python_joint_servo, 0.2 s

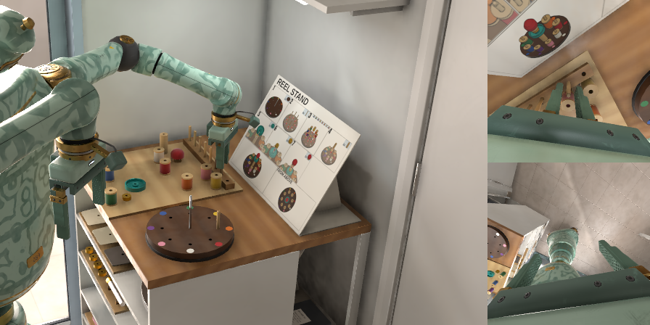R joints 130 42 -93 114 -101 122 -149, 375 -167 366, 0 0 -100, 0 -100 0, 110. L joints 102 91 -116 81 117 -83 13, 342 636 68, 1 0 -100, 0 -100 0, 24. Torso joints 352. Base. Camera 980 -1145 1086, -27 84 -47, 94 33 5
right.servo_j([2.267, 0.742, -1.617, 1.985, -1.761, 2.121, -2.598])
right.gripper.move(0.110)
left.servo_j([1.783, 1.595, -2.019, 1.410, 2.041, -1.449, 0.224])
left.gripper.move(0.024)
torso.move(0.352)
base.move(0.000, 0.000, 0.000)

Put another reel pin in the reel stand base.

left.servo_j([1.784, 1.596, -2.018, 1.412, 2.041, -1.452, 0.225])
left.gripper.move(0.000)
